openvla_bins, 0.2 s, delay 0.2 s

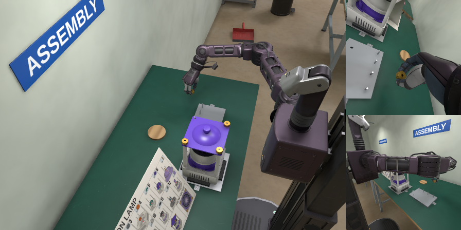R 94 -120 1423, 3 66 75, -67 57 -48, 18, tips 12 24 104, 20 54 105, 6 55 105, -8 36 47, -18 35 43. Base. Camera 1124, -3 -67 -74

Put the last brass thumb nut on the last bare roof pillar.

127 138 93 128 112 111 10 128 128 128 128 128 128 128 128 128 128 128 128 128 128 128 128 128 128
